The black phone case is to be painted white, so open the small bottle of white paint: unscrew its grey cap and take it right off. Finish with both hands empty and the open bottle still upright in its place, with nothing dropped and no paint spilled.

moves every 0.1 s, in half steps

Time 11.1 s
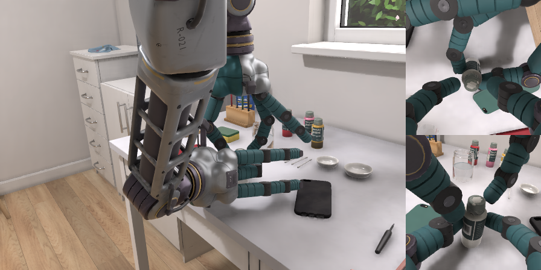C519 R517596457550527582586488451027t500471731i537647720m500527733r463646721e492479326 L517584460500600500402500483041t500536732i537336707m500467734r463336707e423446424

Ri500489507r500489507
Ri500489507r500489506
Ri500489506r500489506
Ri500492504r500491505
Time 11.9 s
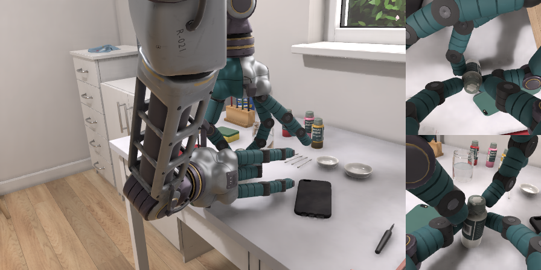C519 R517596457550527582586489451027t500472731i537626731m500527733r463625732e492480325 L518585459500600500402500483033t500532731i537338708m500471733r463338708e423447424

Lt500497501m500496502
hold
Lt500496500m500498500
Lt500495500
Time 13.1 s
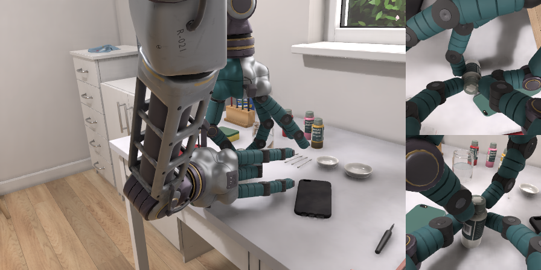C519 R517596457550527582586489451027t500472731i537625733m500527733r463625732e492480325 L518585459500600500402500482020t500522731i537347715m500474733r463347715e423447424

Lt500469485i500510507r500510507
L500498500i500511507r500511507
Li500511507r500511507
Li500511506r500511506
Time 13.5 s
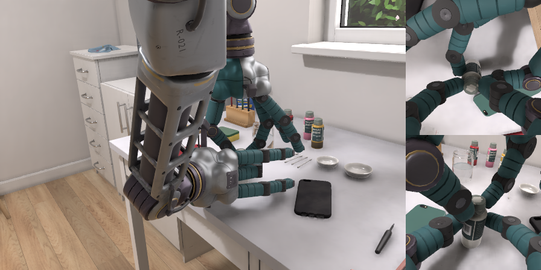C519 R517596457551527582586489451027t500472731i537625733m500527733r463625732e492480325 L518585459500600500402500482019t500522731i537360724m500474733r463360724e423447424

L498498498i500511506r500511506
Li500511506r500511506
Li500510505r500510505
L500498500500494500500
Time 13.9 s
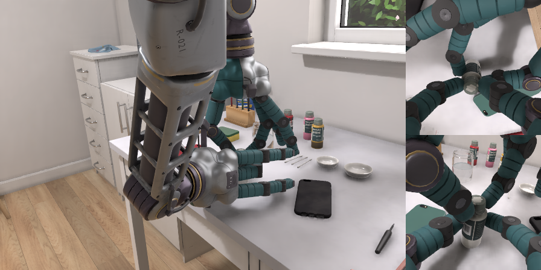C519 R517596457551527582586489451027t500472731i537625733m500527733r463625732e492480325 L518585459500600500402500482019t500522731i537374731m500474733r463374731e423447424

L500498500500486500500
L498498500500462500500
L498498500500426502500
L498498500500420502500e522510475
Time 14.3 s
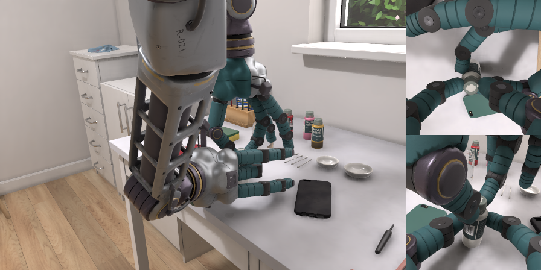C519 R517596457550527582587489451026t500474730i537625733m500528734r463625732e492480325 L518585459500600500415500447019t500521731i537375732m500474733r463375732e424446422

Rt500529488m500450475 L498498500500454500500
hold
Rt500527489m500449473
L496498499500498502500
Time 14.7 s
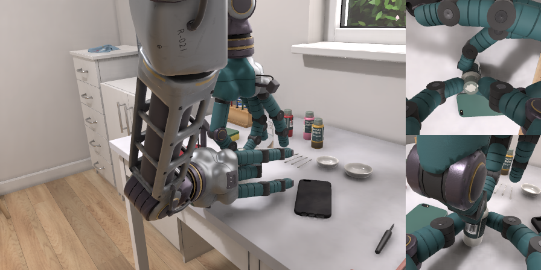C519 R517596457549527583587489452026t500475729i537625733m500529735r463625732e493480325 L518585459501600500421501438019t500521731i537375732m500474733r463375732e425445421

R501506494
hold
L496498497500494500500
L494498499500484500500
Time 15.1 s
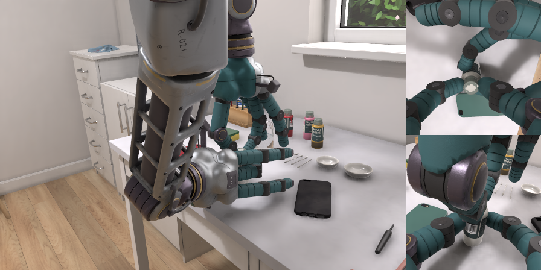C519 R517596457549527583587489452026t500475729i537625733m500529735r463625732e493480325 L518585459501600500423501436019t500521731i537375732m500474733r463375732e426445421

L494498499500462502500
L496498499500428502500
L496498497500418502500
L496498497500448500500
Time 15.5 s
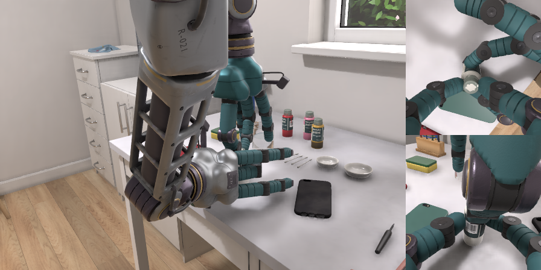C519 R517596457549527583587489452026t500475729i537625733m500529735r463625732e493480325 L518585460500600500458500409019t500521731i537375732m500474733r463375732e427444418

Rt500526490m500448472 L496498497500482500500
hold
hold
R501506496 L498498498500478502500
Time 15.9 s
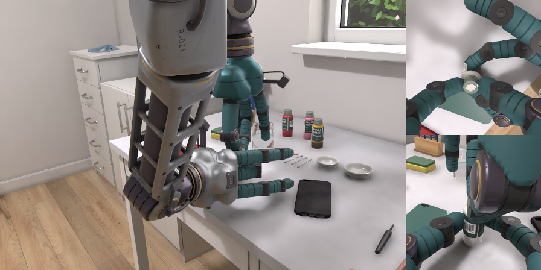C519 R517596457550527582587489451026t500473730i537625733m500528734r463625732e493480325 L518585460500600500462501407019t500521731i537375732m500474733r463375732e427443418

L500498498500452502500
L500498498500426500500
L498496498500408500500
L498496498500398500500
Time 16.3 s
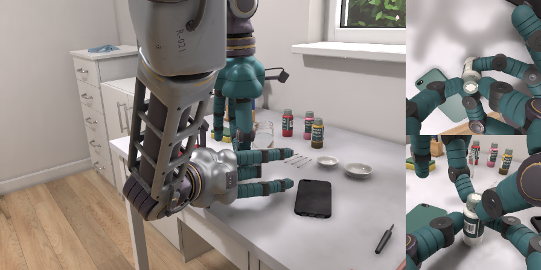C519 R517596457550527582587489451026t500473730i537625733m500527734r463625732e493480325 L518585459499600500520500402019t500521731i537375732m500474733r463375732e430443415

L498496498500396500500
L498496500500396498500
L496494499500400498500e510502489
L496494499502418500500
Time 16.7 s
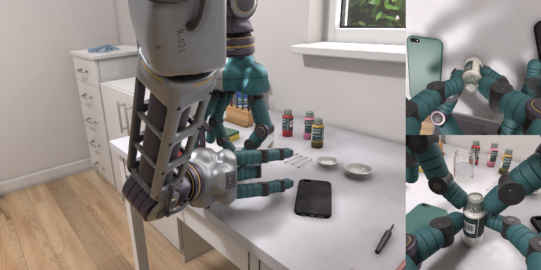C519 R516596457550527582587489451026t500473731i537625733m500527734r463625732e492480325 L518585460500600499582499443019t500521731i537375732m500474733r463375732e432442412

L496494497502442500500t500477490m500536484
L496496497502470500500t500492497m500513496
Lt500501500m500499500
Lt500501500
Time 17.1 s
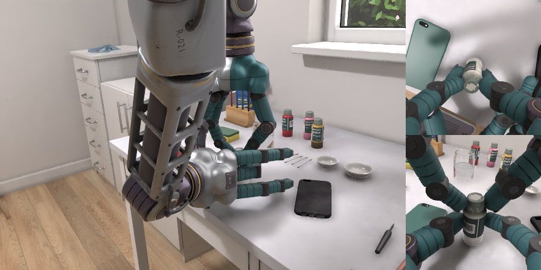C519 R517596457550527582586488451026t500473731i537625733m500527734r463625732e492480325 L518584460501600500592500461023t500524731i537375732m500473734r463375732e433441410

Lt500501500m500498500
Lt500501499m500498499
Lt500506500i500493497m500494500r500493497
Lt500510500i500479489r500479489
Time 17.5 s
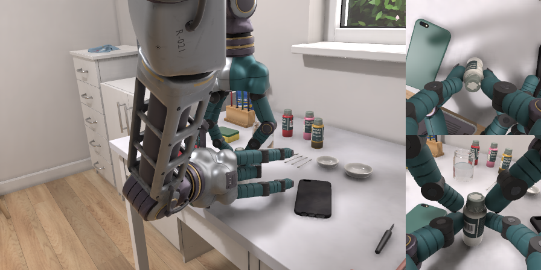C519 R517596457550527582586489451026t500473731i537625733m500527734r463625732e492480325 L518585460500600500592500461031t500528731i537371730m500469734r463371730e433441410

Lt500511500i500478488m500497501r500478488
L500494498t500507501i500479486m500500501r500479486
L500494498500504500500t500502501i500481486r500481486
L500496498500520500500i500485488r500485488
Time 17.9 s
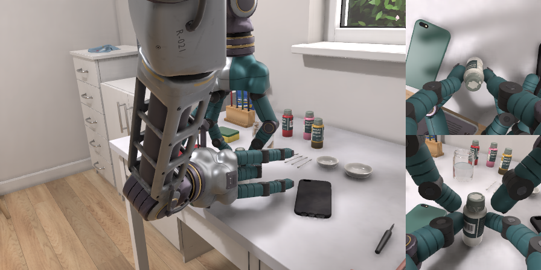C519 R517596457550527582586489451026t500473731i537625733m500527734r463625732e492480325 L518584460500600500591500459041t500536732i537346715m500467735r463346715e433441410

L498498498500542500500i500490492r500490492
L498496498500568500500t500499500
L498496498500588500500
L498496500500596500500i500499499r500499499
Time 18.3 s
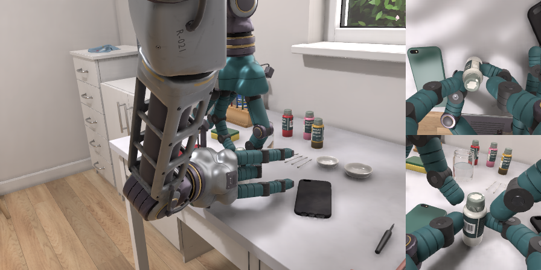C519 R517596457550527582586489451026t500473731i537625733m500527734r463625732e492480325 L518584460500600501555501417040t500535732i537336707m500467735r463336707e432441412

L498498498498596500500
L498496498498596500500
L498496500500596500500
L498496498500594500500
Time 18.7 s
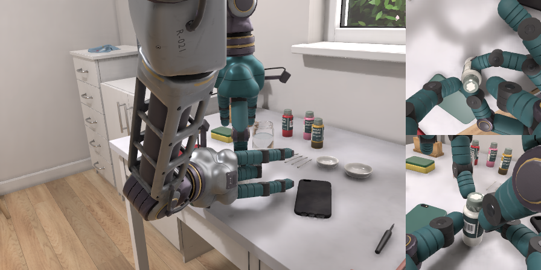C519 R517596457550527582586489451026t500473731i537625733m500527734r463625732e492480325 L518584460500600501485501401040t500535732i537336706m500468735r463336706e429442416

L496496497500594500500e493528521
L496498499500594502500
L498496500500594500500
L500498498500594500500
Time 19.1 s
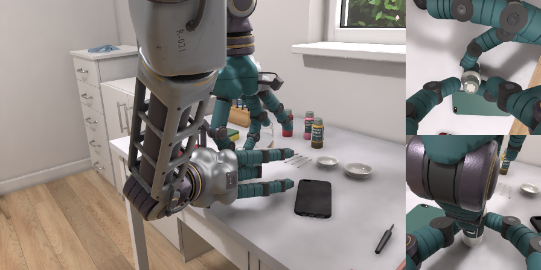C519 R517596457550527582586489451026t500473731i537625733m500527734r463625732e492480325 L518584460501600500423500436040t500535732i537336706m500468735r463336706e426444420

L498496498500592500500
L498498498500574500500
L498496500502552500500
L498498500502526500500
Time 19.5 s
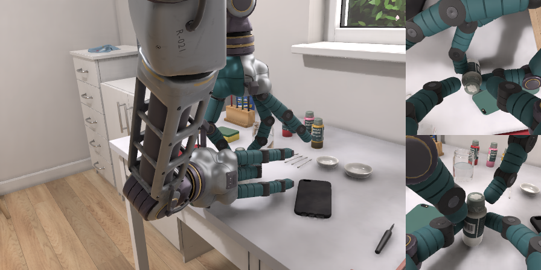C519 R517596457550527582586489451026t500473731i537625733m500527734r463625732e492480325 L518584460500600500402500482040t500535732i537336706m500468735r463336706e424445422

hold
L498496498500498500500
hold
Lt500497500m500503500
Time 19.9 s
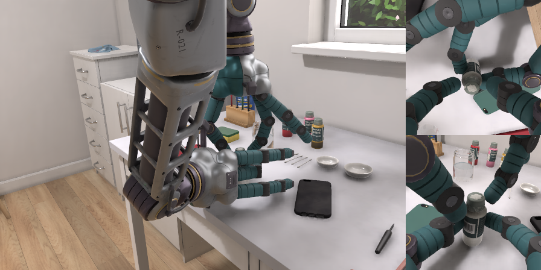C519 R517596457550527582586489451026t500473731i537625733m500527734r463625732e492480325 L518584460500600500402500482039t500535732i537336706m500468735r463336706e424445422

L500496500t500496499i500501501m500505499r500501501
L500496502t500497500i500500501m500502500r500500501
Lt500495500m500505500
L498496500t500495500
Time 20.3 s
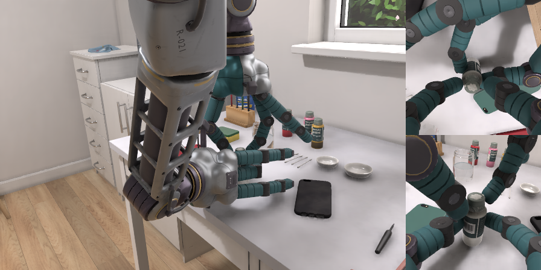C519 R517596457550527582586489451026t500473731i537625733m500527734r463625732e492480325 L518584460500600500402500482030t500531732i537336707m500472735r463336707e424446422

Lt500495500m500505500r500501500
Lt500495500m500501500
Lt500495500i500499499m500499500r500498498
Lt500499500
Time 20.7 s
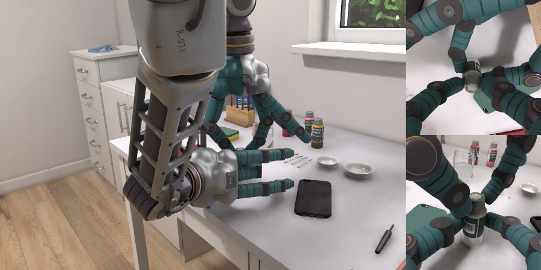C519 R517596457550527582586489451026t500473731i537625733m500527734r463625732e492480325 L518584460500600500402500482025t500525732i537337708m500473735r463341712e424445422

Lt500497498i500501500m500509497r500496496
Lt500492497i500505504m500518494r500502501
Lt500488495i500509507m500522492r500507506
L498496498500498500500i500509507r500508506
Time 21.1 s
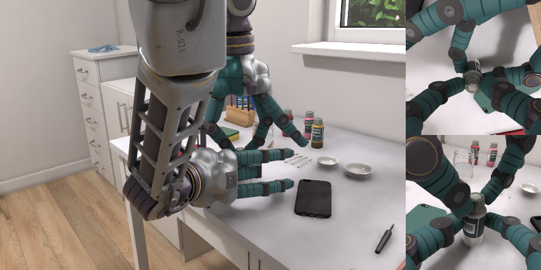C519 R517596457550527582586489451026t500473731i537625733m500527734r463625732e492480325 L518584460500600500402500482021t500525731i537350719m500476734r463349718e424446422

L498496498500480500500i500507505r500507505
L498496498500458500500t500488496i500503502r500507505
L498496498500432500500i500501501r500508505e509514493
L498496498500414500500i500499499r500507504
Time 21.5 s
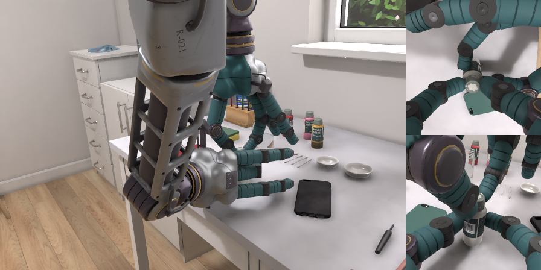C519 R517596457550527582586489451026t500473731i537625733m500527734r463625732e492480325 L518584460500600500415500447021t500525731i537358725m500476734r463358724e425445421

L498496498500404500500
L498496498500404500500r500506503
L498496498498404500500i500504502r500508504
L498496498498404500500i500506503r500508504
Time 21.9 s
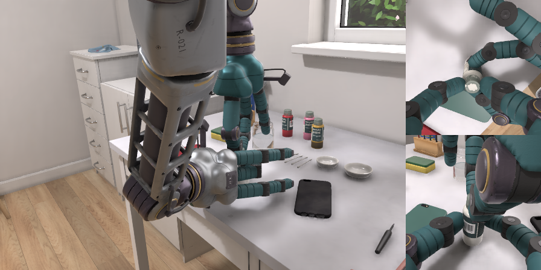C519 R517596457550527582586489451026t500473731i537625733m500527734r463625732e492480325 L518584460500600500473500404021t500525731i537360725m500476734r463366728e428443418

L498496500500404500500i500506504r500507503
L498496498500406500500i500507503r500506503
L498496498500406500500r500506502
L496496499502406500500
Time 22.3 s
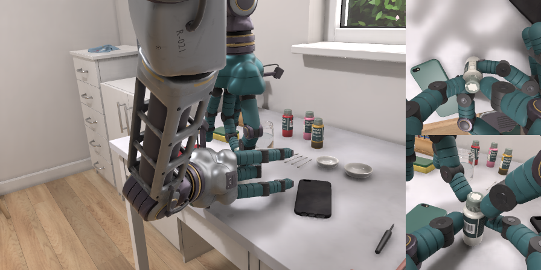C519 R517596457550527582586489451026t500473731i537625733m500527734r463625732e492480325 L518584460500600499543499410021t500525731i537369729m500476734r463375732e430443414

L496496497502406500500i500506502r500503501
L496496497502408500500i500507503
L496496497502424500500
L498496498502446500500t500491497i500502501m500515495
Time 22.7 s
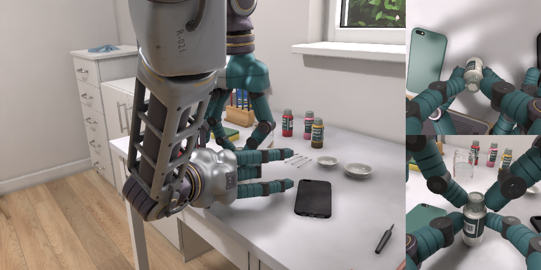C519 R517596457550527582586489451026t500473731i537625733m500527734r463625732e492480325 L518583460500600500588500452021t500525731i537375732m500476734r463376732e433441411

L498496498502474500500t500497499i500498499m500505498
Lt500501500i500497499m500499500
L496496497t500501500
Lt500502500m500499500e499516508
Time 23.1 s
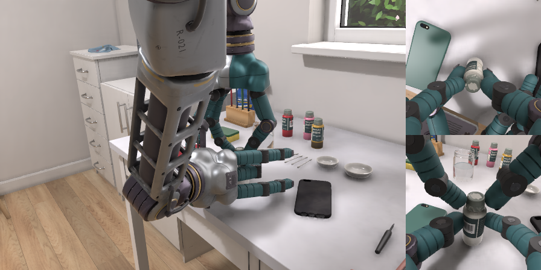C519 R517596457550527582586489451026t500473731i537625733m500527734r463625732e492480325 L518583460500600500591500459025t500527732i537372731m500474735r463376732e433440409

L498498498500502500500t500502500m500498500
Lt500506500i500494496m500494500r500492496
Lt500508500i500479488r500479489
L498496498t500507500i500475485r500478488
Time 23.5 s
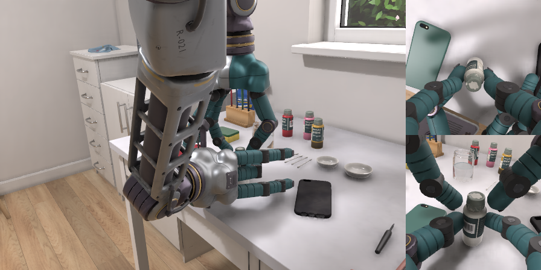C519 R517596457550527582586489451026t500473731i537625733m500527734r463625732e492480325 L518584460500600500591500459036t500533732i537359723m500469735r463362725e433441411

Lt500504500i500476484r500478486
L498496498500504500500t500501500i500484488r500481487
L498496498500520500500i500490492r500485488
L498496498500542500500i500495495r500491492
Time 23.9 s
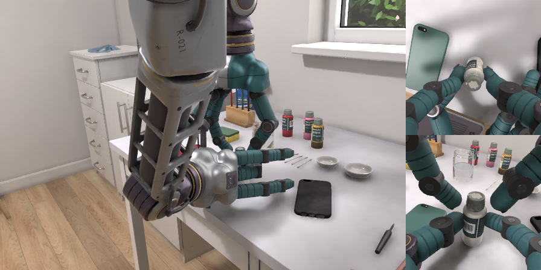C519 R517596457550527582586489451026t500473731i537625733m500527734r463625732e492480325 L518583460500600500586500450039t500535732i537338709m500468735r463340711e433441411

L498496500500568500500i500497497r500497497
L498498500500586500500i500498498r500494494
L498498500500594500500r500494494
L498496498500596500500r500494494
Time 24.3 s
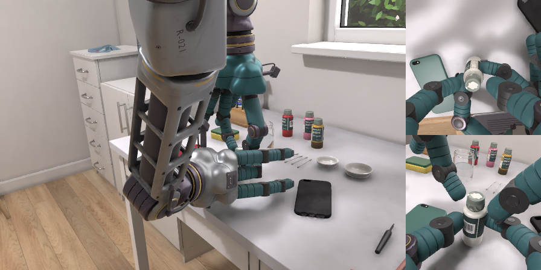C519 R517596457550527582586489451026t500473731i537625733m500527734r463625732e492480325 L518583460500600501538501408039t500535732i537336706m500468735r463343713e431441414

L498496498500596500500r500493494
L498496498500594500500r500493494
L498498498500594500500r500494494
L498498498500594502500
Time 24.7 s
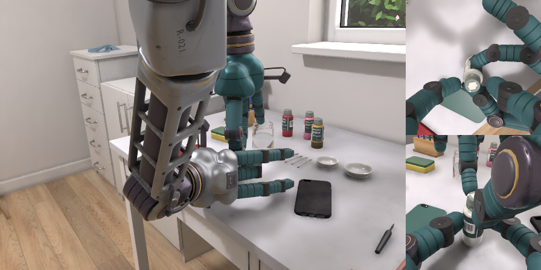C519 R517596457550527582586489451026t500473731i537625733m500527734r463625732e492480325 L518584460500600501467501406039t500535732i537336706m500468735r463337708e428442417

L498496498500594502500
L498496500500594500500
L498496500500594500500
L498498498500590500500
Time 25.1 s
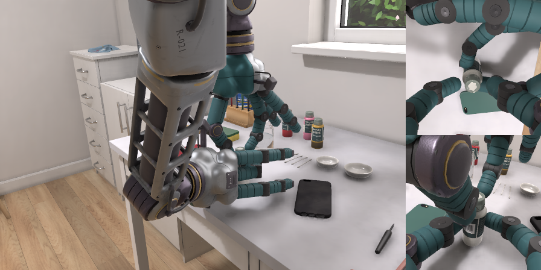C519 R517596457550527582586489451026t500473731i537625733m500527734r463625732e492480325 L518583460501600500413501451039t500535732i537336706m500468735r463336706e426444421

L498498498500574502500e494530509
L498498498500552502500
L498496498500526500500
hold
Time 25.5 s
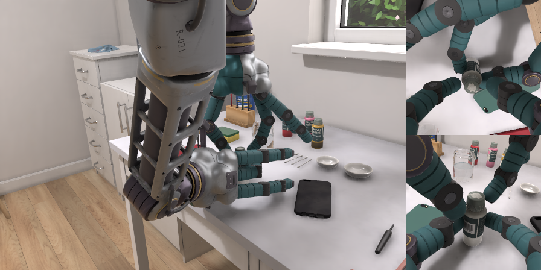C519 R517596457550527582586489451026t500473731i537625733m500527734r463625732e492480325 L517584460500600500401500484039t500535732i537336706m500468735r463336706e424446423

hold
L500496498
Lt500498500m500503500
Lt500495500m500505500
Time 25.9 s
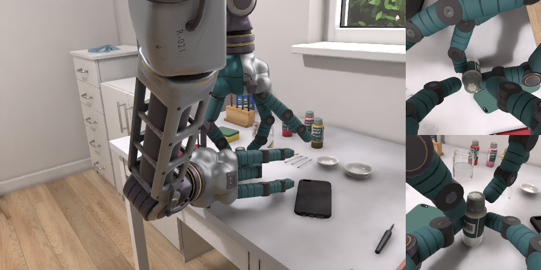C519 R517596457550527582586489451026t500473731i537625733m500527734r463625732e492480325 L518583460500600500402500482038t500535732i537336706m500468735r463336706e424446423

Lm500505500
Lt500495500m500505500
Lt500495500m500505500
Lt500496500m500501500
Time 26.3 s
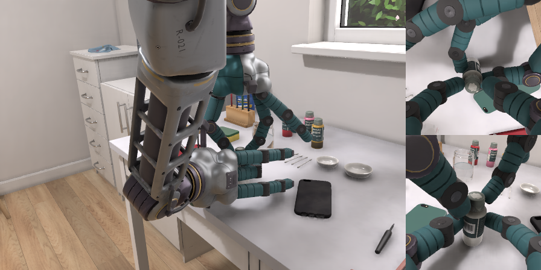C519 R517596457550527582586489451026t500473731i537625733m500527734r463625732e492480325 L518583460500600500402500482026t500528732i537336706m500474735r463336706e424446423

Lt500496500
Lt500496500
Lt500496500
Lt500497499i500502502m500509497r500502502
Lt500493497i500509508m500517494r500507506
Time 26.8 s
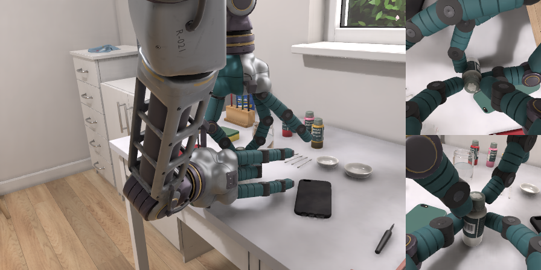C519 R517596457550527582586489451026t500473731i537625733m500527734r463625732e492480325 L518583460500600500402500482024t500525732i537336707m500473735r463336707e424446423

Lt500489495i500510508m500523491r500510508
L498496500500498500500i500510508m500521492r500510508
L498496500500480500500t500488496i500510508r500510508
L498496498500458500500i500510507r500510507
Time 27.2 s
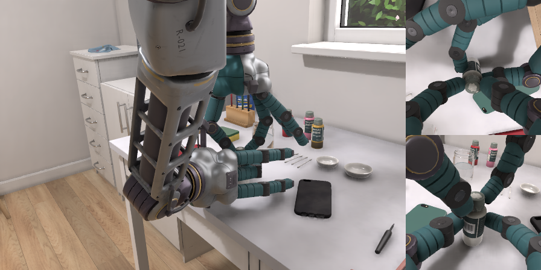C519 R517596457550527582586489451026t500473731i537625733m500527734r463625732e492480325 L518584460500600500403500477021t500525731i537348717m500475734r463348716e424446423

L498496498500434500500i500511507r500511507
L498496498500414500500i500511507r500511507
L498496498500406500500i500511506r500511506
L498496498500404500500i500511506r500511506
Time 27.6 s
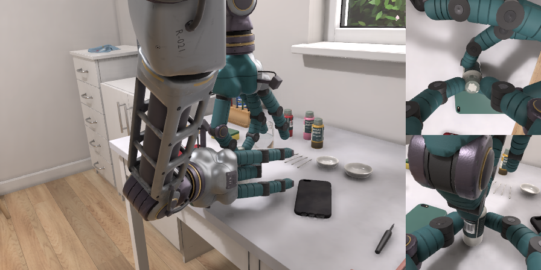C519 R517596457550527582586489451026t500473731i537625733m500527734r463625732e492480325 L518583460500600500432500426021t500525731i537362726m500475734r463362725e426444420

L498496500500404500500i500509505r500511506
L498496498500406500500i500508504r500509505e512510486
L496496497500406500500i500506503r500508504
L496496497500406500500
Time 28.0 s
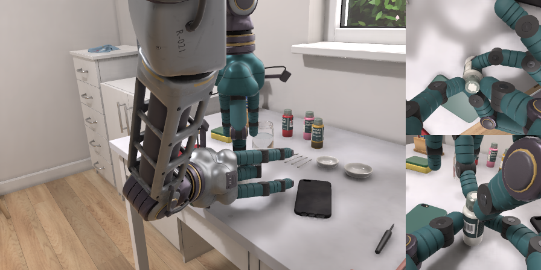C519 R517596457550527582586489451026t500472731i537625733m500527733r463625732e492480325 L518583460500600500498500400021t500525731i537373731m500475734r463374731e429443416

L498496498500406500500
L498496500500406500500
L498496498502406500500
L496496497502410500500i500502500
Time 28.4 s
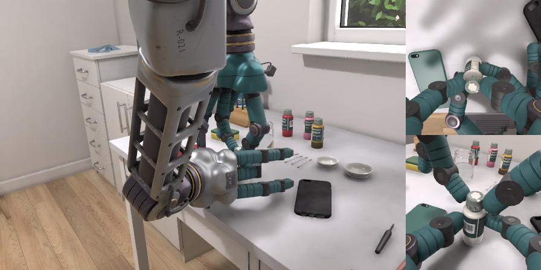C519 R517596457550527582586488451026t500473731i537625733m500527733r463625732e492480325 L518583460500600499564499424021t500525731i537374732m500475734r463376732e432442413

L496496497502426500500
L496496497502448500500t500491497m500515495
L496496497502474500500t500497499i500499500m500505498
L496496497502492500500t500501500i500498500m500499500
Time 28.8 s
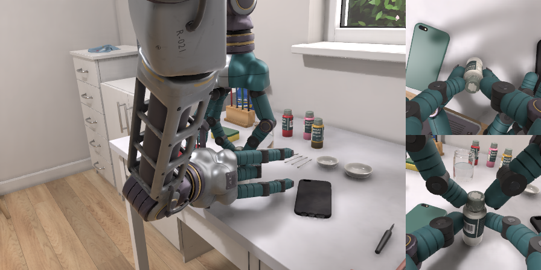C519 R517596457550527582586489451026t500473731i537625733m500527733r463625732e492480325 L518583460500600500590499457022t500525731i537376732m500475735r463376732e433440410

Lt500501500m500499500
Lt500502500m500498500
Lt500502500m500498500
Lt500506500i500493497m500495500r500493497
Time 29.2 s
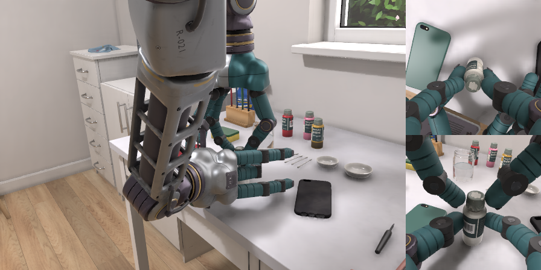C519 R517596457550527582586489451026t500472731i537625733m500527733r463625732e492480325 L518583460500600500590500457027t500528732i537374732m500473735r463376732e433440410

Lt500508500i500478488m500495500r500479488
Lt500507500i500478487r500474485
Lt500503500i500481487r500474484
L500498498500504500500i500484488r500481486
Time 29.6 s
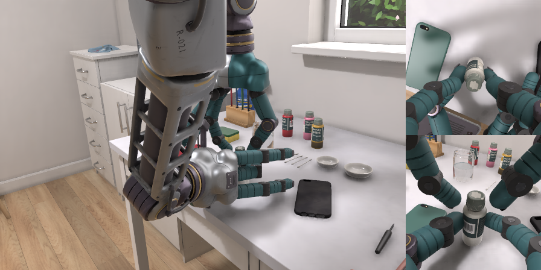C519 R517596457550527582586489451026t500473731i537625733m500527733r463625732e492480325 L518583460500600500590500457039t500535732i537352719m500468735r463349717e433440410

L498498498500520500500i500486488r500489491
L498496498500542500500i500490492r500494494e493520517
L498494500500568500500i500494495r500496496
L498496500500586500500r500496496
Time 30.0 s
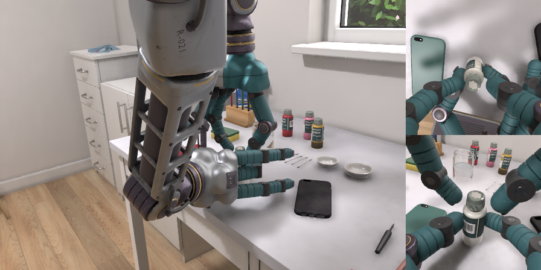C519 R517596457550527582586489451026t500473731i537625733m500527733r463625732e492480325 L518583460500600501573501432039t500535732i537336707m500468735r463343713e432440412

L498498498498594500500r500496496
L498496498498594500500r500491492
L498496500500594500500
L498496498500594500500
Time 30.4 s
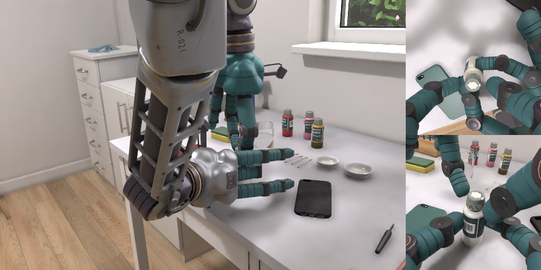C519 R517596457550527582586489451026t500473731i537625733m500527733r463625732e492480325 L518583460500600501510501401039t500535732i537336707m500468735r463342712e429441416

L496496497500594500500
L496496497500592500500r500494494
L498494498500592502500r500494494
L498494500500594502500
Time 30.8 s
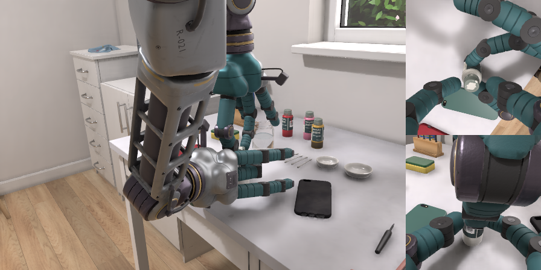C519 R517596457550527582586489451026t500473731i537625733m500527733r463625732e492480325 L518583460500600500442501418039t500535732i537336707m500468735r463340711e427442419

L500496498500594500500
L498498498500590500500
L498498498500572500500
L498496498502552500500
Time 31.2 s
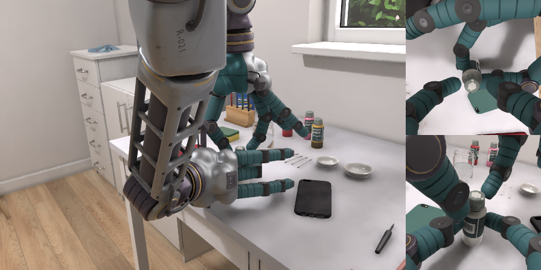C519 R517596457550527582586489451026t500473731i537625733m500527733r463625732e492480325 L518583460500600500404500471039t500535732i537336707m500468735r463340711e424444422

L498496500502526500500
hold
hold
hold
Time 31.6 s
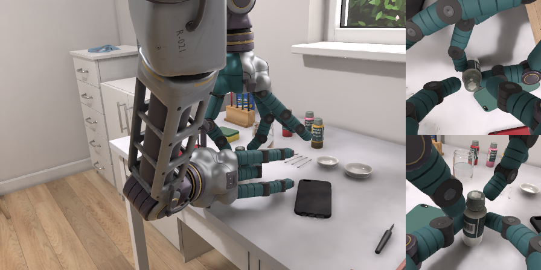C519 R517596457550527582586489451026t500473731i537625733m500527733r463625732e492480325 L518582460500600500402500483039t500535732i537336707m500468735r463340711e424444422

Lt500495500m500506500r500496496
L500498498500500500500
Lt500495500m500506500
Lt500495500m500506500
